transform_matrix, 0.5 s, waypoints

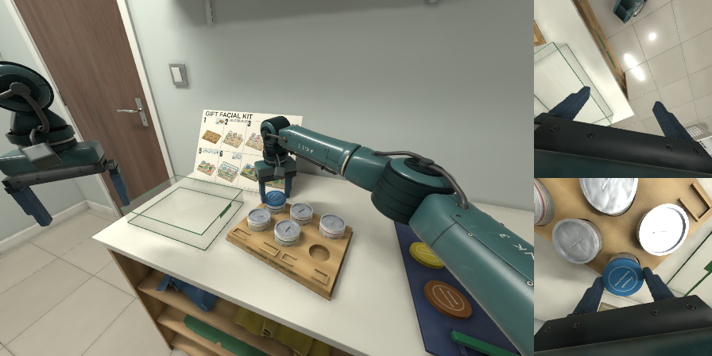R 595 -20 67, 6 -2 -100, -31 95 -4, 68. L 399 350 174, 0 0 -100, -50 87 0, 110. Base. Camera 120 1 400, 87 1 -49, 1 -100 0
right matrix: -0.948 -0.314 0.055 0.595 -0.316 0.948 -0.022 -0.020 -0.045 -0.038 -0.998 0.067; gripper: 0.068
left matrix: -0.867 -0.499 -0.003 0.399 -0.499 0.867 0.003 0.350 0.001 0.004 -1.000 0.174; gripper: 0.110
base: 0.000 0.000 0.000

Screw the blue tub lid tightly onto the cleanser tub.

right matrix: -0.949 -0.315 0.002 0.594 -0.315 0.949 0.004 -0.020 -0.003 0.003 -1.000 0.063; gripper: 0.058
left matrix: -0.867 -0.499 -0.004 0.399 -0.499 0.867 0.003 0.350 0.002 0.004 -1.000 0.174
